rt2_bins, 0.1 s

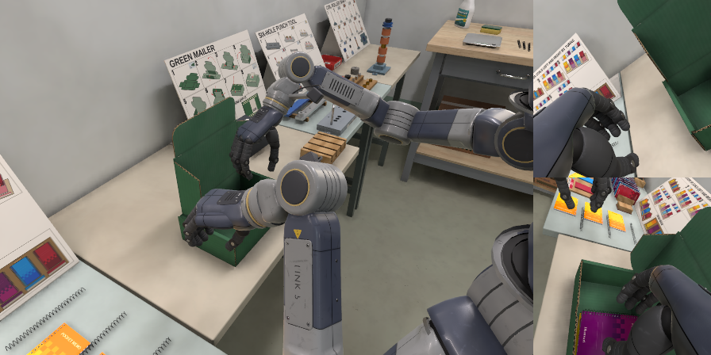R 562 -38 950, -13 14 -98, 43 90 8, 46, tips 15 16 124, 21 77 125, 4 77 126, -12 78 122, -27 80 109. L 501 189 964, 24 2 -97, -97 -8 -24, 30, tips 15 -25 125, 21 -69 125, 4 -69 125, -12 -70 121, -27 -72 110. Base. Camera 211 515 1402, 42 -69 -59, -86 -52 0

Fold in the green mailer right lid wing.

0 126 118 132 136 134 118 132 128 128 128 128 128 128 128 128 128 128 128 128 128 128 128 130 114 128 128 128 126 177 128 128 128 128 128 128 128 128 128 128 128 128 128 128 128 128 128 128
